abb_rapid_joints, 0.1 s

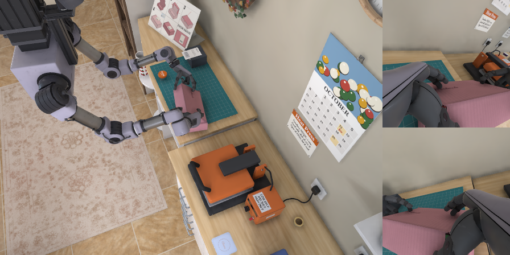R joints 25 0 82 44 -77 21, 595 -96 156, -20 79 -58, 97 9 -21, 89, tips 15 -5 124, 25 98 125, 5 99 125, -11 40 66, -27 38 60. L joints 25 -3 82 41 -76 21, 595 75 156, -20 -79 -58, -97 9 21, 89, tips 15 6 124, 25 -99 125, 5 -98 126, -11 -40 66, -27 -38 59. Torso joints 710. Base. Camera 481 -1073 1497, 7 55 -83, 99 -16 -3
T_ROB_R: MoveAbsJ [25.2,0.0,82.3,44.5,-76.9,20.8], vmax, fine, tool0;
T_ROB_R: g_MoveTo 88.9;
T_ROB_R: Set_thumb [15.5,-5.4,123.9];
T_ROB_R: Set_index [25.2,98.4,125.4];
T_ROB_R: Set_middle [5.0,98.6,125.3];
T_ROB_R: Set_ring [-11.3,40.0,65.8];
T_ROB_R: Set_little [-27.1,37.8,59.5];
T_ROB_L: MoveAbsJ [25.0,-3.0,82.3,41.4,-76.4,21.1], vmax, fine, tool0;
T_ROB_L: g_MoveTo 89.2;
T_ROB_L: Set_thumb [15.3,6.0,124.3];
T_ROB_L: Set_index [25.2,-98.6,125.4];
T_ROB_L: Set_middle [5.0,-97.8,125.6];
T_ROB_L: Set_ring [-11.3,-40.1,66.0];
T_ROB_L: Set_little [-27.1,-37.8,59.2];
Set_torso [709.8];
Set_base [0.0,0.0,0.0];

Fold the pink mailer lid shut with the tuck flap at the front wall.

T_ROB_R: MoveAbsJ [24.9,0.0,80.1,45.2,-73.7,17.6], vmax, fine, tool0;
T_ROB_R: g_MoveTo 87.5;
T_ROB_R: Set_thumb [14.8,-5.1,124.9];
T_ROB_R: Set_index [25.6,98.5,125.6];
T_ROB_R: Set_middle [5.0,97.4,125.5];
T_ROB_R: Set_ring [-11.5,40.1,65.5];
T_ROB_R: Set_little [-27.2,37.9,59.7];
T_ROB_L: MoveAbsJ [24.8,-2.8,80.1,42.4,-73.2,17.8], vmax, fine, tool0;
T_ROB_L: g_MoveTo 87.0;
T_ROB_L: Set_thumb [15.1,5.4,124.4];
T_ROB_L: Set_middle [5.0,-96.4,125.6];
T_ROB_L: Set_ring [-11.5,-40.1,66.1];
T_ROB_L: Set_little [-27.4,-37.7,59.2];
Set_base [0.1,-0.1,0.0];
